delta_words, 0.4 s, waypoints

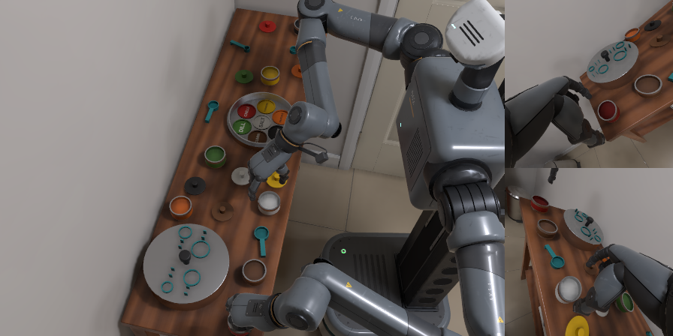R 39 1113 693, -1 100 -1, -89 -1 -45, 50, tips 17 1 123, 28 91 125, 6 44 75, -13 41 67. L -1 1087 346, 1 100 -1, 97 -1 -23, 50, tips 17 -1 123, 28 -91 125, 6 -44 75, -13 -40 67. Base. Camera 1209, 0 83 56, 100 0 0

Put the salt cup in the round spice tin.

R right 3 down 17 near 4 ccw 2 close 1t500500500i500500500m500500500r500500500 L left 26 down 43 away 18 cw 3 close 1t500500500i500500500m500500500r500501500 B500500500
